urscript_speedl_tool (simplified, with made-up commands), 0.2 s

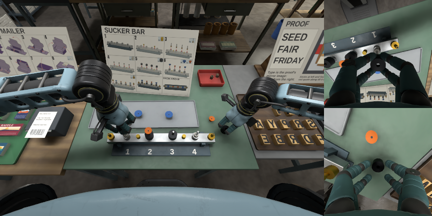R 278 513 238, 0 100 0, 83 0 55, 30, tips 19 -23 131, 19 23 131, -19 23 131, -19 -23 131. L -141 423 195, -1 100 1, -97 -1 25, 6, tips 19 11 129, 19 -11 129, -19 -12 129, -19 11 129. Base. Head 0 57. Camera 560, 0 84 54, 100 0 0

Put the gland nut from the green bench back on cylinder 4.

right: speedl(in_tool([0.000, 0.000, 0.000, 0.00, 0.00, 0.00]), a=5)
right: rq_move(186)
right: set_thumb([0.000, 0.000, 0.000])
right: set_index([0.000, 0.000, 0.000])
right: set_middle([0.000, 0.000, 0.000])
right: set_ring([0.000, 0.000, 0.000])
left: speedl(in_tool([0.005, 0.000, 0.001, 0.00, 0.02, -0.01]), a=5)
left: rq_move(255)
left: set_thumb([0.000, 0.000, 0.000])
left: set_index([0.000, 0.000, 0.000])
left: set_middle([0.000, 0.000, 0.000])
left: set_ring([0.000, 0.000, 0.000])
set_base([0.000, 0.000, 0.00])
set_head([0.00, 0.00])
